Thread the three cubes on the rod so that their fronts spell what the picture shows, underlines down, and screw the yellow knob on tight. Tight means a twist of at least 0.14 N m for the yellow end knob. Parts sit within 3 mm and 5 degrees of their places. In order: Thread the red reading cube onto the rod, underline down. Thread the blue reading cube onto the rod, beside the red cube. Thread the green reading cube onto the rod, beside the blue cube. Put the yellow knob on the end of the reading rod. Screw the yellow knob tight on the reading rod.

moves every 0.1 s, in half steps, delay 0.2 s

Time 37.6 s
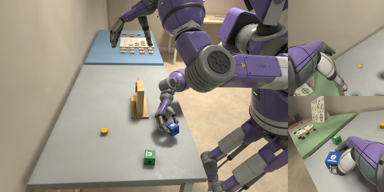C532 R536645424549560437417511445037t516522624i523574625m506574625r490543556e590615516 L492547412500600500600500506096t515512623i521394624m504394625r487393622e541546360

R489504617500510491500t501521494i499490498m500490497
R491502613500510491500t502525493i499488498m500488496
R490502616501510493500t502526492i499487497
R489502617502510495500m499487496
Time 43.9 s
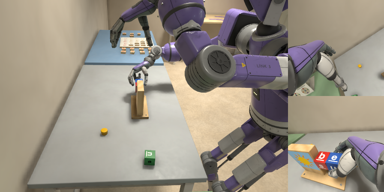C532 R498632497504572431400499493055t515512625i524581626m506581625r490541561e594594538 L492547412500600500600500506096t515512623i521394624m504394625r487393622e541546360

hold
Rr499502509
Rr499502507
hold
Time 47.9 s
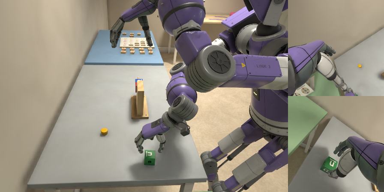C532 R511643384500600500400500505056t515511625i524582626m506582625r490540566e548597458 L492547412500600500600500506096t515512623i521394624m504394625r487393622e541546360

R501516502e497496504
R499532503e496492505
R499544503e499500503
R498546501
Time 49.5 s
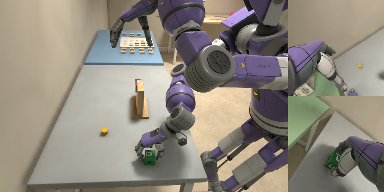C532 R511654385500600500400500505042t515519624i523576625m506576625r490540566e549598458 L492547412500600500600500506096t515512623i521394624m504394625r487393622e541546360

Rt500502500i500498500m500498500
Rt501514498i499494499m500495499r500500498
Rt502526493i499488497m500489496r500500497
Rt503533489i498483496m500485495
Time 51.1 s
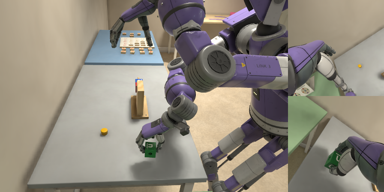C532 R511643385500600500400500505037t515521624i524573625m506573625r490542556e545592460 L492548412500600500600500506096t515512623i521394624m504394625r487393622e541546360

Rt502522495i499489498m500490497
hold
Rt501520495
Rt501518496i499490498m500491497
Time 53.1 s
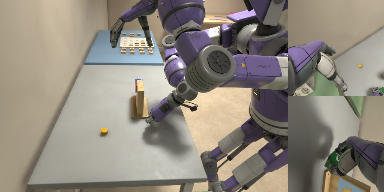C532 R518644441465568564435532431037t515521624i524573625m506573625r490543556e539573495 L492547412500600500600500506096t515512623i521394624m504394625r487393622e541546360

R507504609544460497500e519468567
R504504611544460497500t500518496m500491497e536486578
R502506612543460496500e555500597
R501506614545460495500e572508602
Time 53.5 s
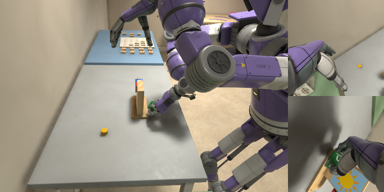C532 R518644467443545569460557429037t515521624i524573625m506573625r490543556e543567510 L492547412500600500600500506096t515512623i521394624m504394625r487393622e541546360

R498504614544460497500e582504601
R496502613544458497500e593498596
R491502613544458497500e602492591
R488500615544458497500e608488581
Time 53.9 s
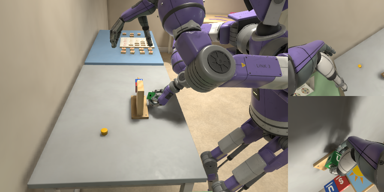C532 R517644487427529562478576439037t514521624i524573625m506573625r490543556e559568531 L492548412500600500600500506096t515512623i521394624m504394625r487393622e541546360

R482494609542456498500e607484566
R475490608541454501500e603478554
R468486598539454502500
R463482589539454502500
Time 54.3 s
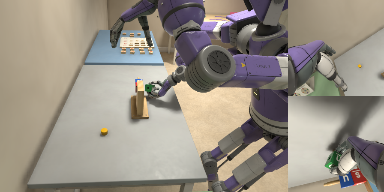C532 R513643509411513543495592460037t514521624i524573625m506573625r490543556e581565545 L492547412500600500600500506096t515512623i521394624m504394625r487393622e541546360

R455474573538454503500
R447470564535452507500t502519495i499490498
R446468548531456507500
R454472529528462506500
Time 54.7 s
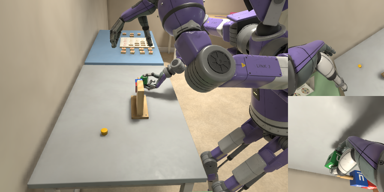C532 R503637524401503513501599486037t514521624i524573625m506573625r490543556e592560550 L492547412500600500600500506096t515512623i521394624m504394625r487393622e541546360

R466478504518474504500t502520495m500490497
R486492482508488503500t502521495i499489498m500489497
R498498479t502522495
R502500487500500500500
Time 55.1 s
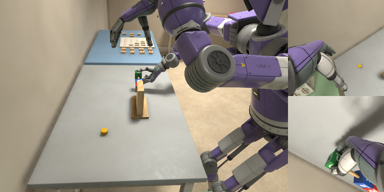C532 R496633526400499493499600500037t514521624i524573625m506573625r490543556e593559550 L492547412500600500600500506096t515512623i521394624m504394625r487393622e541546360

Rt502521495
hold
Rt502519496i499490498m499490497
hold
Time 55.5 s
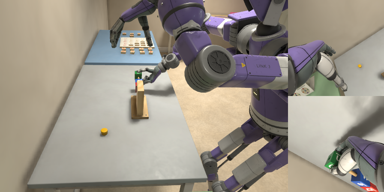C532 R497633524400499493499600500036t514521624i524573625m506573625r490543556e593559550 L492547412500600500600500506096t515512623i521394624m504394625r487393622e541546360

R499500498
hold
R500498496499500498500
R503496492498500496500t502518496m500491497
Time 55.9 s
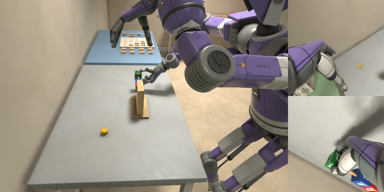C532 R497633524400499493499600500037t515521624i524573625m506573625r490543556e593559550 L492547412500600500600500506096t515512623i521394624m504394625r487393622e541546360

R502496487
R501498484
R501500481t502519496
R502500478
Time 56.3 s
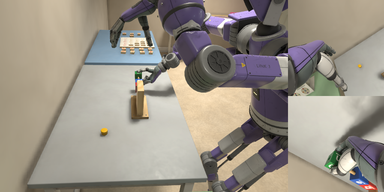C532 R497633521400501493501600499037t515521624i524573625m506573625r490543556e592559550 L492547412500600500600500506096t515512623i521394624m504394625r487393622e541546360

R502500478
R500500482
R500500487
R500500491
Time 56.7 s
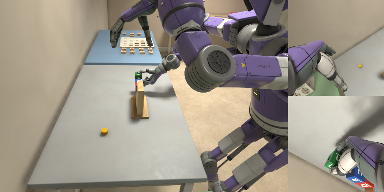C532 R497633517400501493501600499037t515521624i524573625m506573625r490543556e591559549 L492547412500600500600500506096t515512623i521394624m504394625r487393622e541546360

hold
R501500497
hold
hold
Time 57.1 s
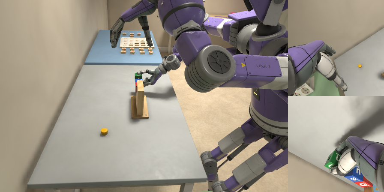C532 R497633516400501493501600499037t515521624i524573625m506573625r490543556e590560549 L492547412500600500600500506096t515512623i521394624m504394625r487393622e541546360

hold
hold
hold
hold
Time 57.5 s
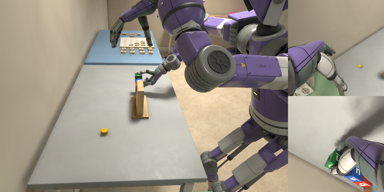C532 R497633516400501493501600499037t515521624i524573625m506573625r490543556e590560549 L492547412500600500600500506096t515512623i521394624m504394625r487393622e541546360

hold
R502498486499500498500
R504498473500500496500
R505502466500500496500
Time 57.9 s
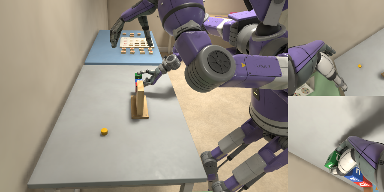C532 R497633515400501493501600499037t515521624i524573625m506573625r490543556e590560549 L492547412500600500600500506096t515512623i521394624m504394625r487393622e541546360

R506504468
R507506474499500498500
R505504479
R505504484t500519496i499492499
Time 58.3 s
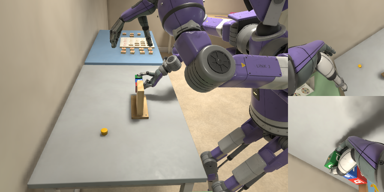C532 R498633509400503494503600499037t515520625i524572625m506572625r490543556e587560548 L492547412500600500600500506096t515512623i521394624m504394625r487393622e541546360

R505504488t500514497i500494499m500495499
Rt500505500i500498500m500498500
Rt501500500i500501500m500501500
Rt500499500i499502500m500502500
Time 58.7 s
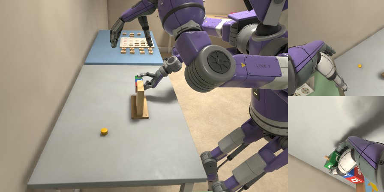C532 R498633507400503494503600499038t515519625i524572626m506572625r490543556e586561548 L492548412500600500600500506096t515512623i521394624m504394625r487393622e541546360

Rt500499500i500503500m500503500
Rt499499500i500503500m500503500
Rt499496500i500506500m500505500r500499502
Rt499494499i500507500m500507500r500499505
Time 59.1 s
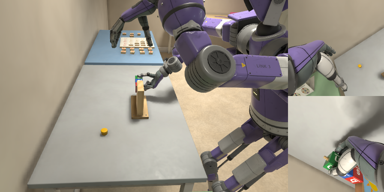C532 R499633507400504493504600498044t516516625i524575626m506575625r490543556e586561548 L492547412500600500600500506096t515512623i521394624m504394625r487393622e541546360

Rr500499505
Rt500498499r500499505
Rr500499505
Rt500501500r500499504
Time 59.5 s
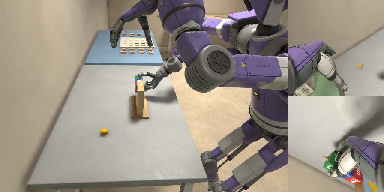C532 R499634507400504493504600498056t515511624i524581626m506582625r490542561e586561548 L492547412500600500600500506096t515512623i521394624m504394625r487393622e541546360

Rr500499503
hold
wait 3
Re510512502
Re517520502
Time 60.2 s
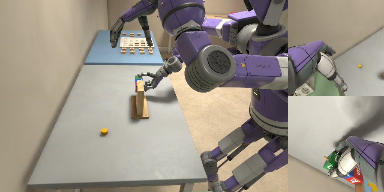C532 R499633507400504493504600498055t515512624i524581626m506582625r490540566e586561548 L492547412500600500600500506096t515512623i521394624m504394625r487393622e541546360

hold
Re512514501
Re514516502
hold
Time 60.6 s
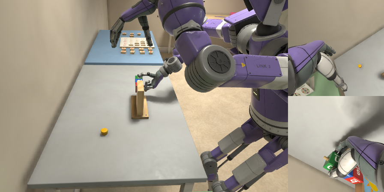C532 R499633507400504493504600498055t515512624i524581626m506582625r490540566e588564548 L492547412500600500600500506096t515512623i521394624m504394625r487393622e541546360

Re512514501
hold
Re513518500
Re515520499
